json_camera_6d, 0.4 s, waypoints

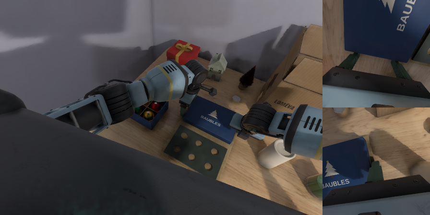R 326 98 653, 19 31 93, 85 43 -31, 0. L 122 -5 734, 1 58 82, -53 70 -49, 90. Base. Head 21 54. Camera 1385, 0 -58 -81
{"right": {"position": [0.326, 0.098, 0.653], "rotation": [0.495, -0.849, 0.183, 0.848, 0.427, -0.313], "gripper": 0.000}, "left": {"position": [0.122, -0.005, 0.734], "rotation": [0.851, 0.425, -0.309, -0.525, 0.697, -0.487], "gripper": 0.090}, "base": [0.000, 0.000, 0.000], "head": [0.360, 0.951]}

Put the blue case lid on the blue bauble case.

{"right": {"position": [0.321, 0.094, 0.655], "rotation": [0.495, -0.849, 0.183, 0.848, 0.427, -0.313], "gripper": 0.000}, "left": {"position": [0.128, -0.003, 0.732], "rotation": [0.851, 0.425, -0.309, -0.526, 0.697, -0.487], "gripper": 0.090}, "base": [0.000, 0.000, 0.000], "head": [0.361, 0.952]}
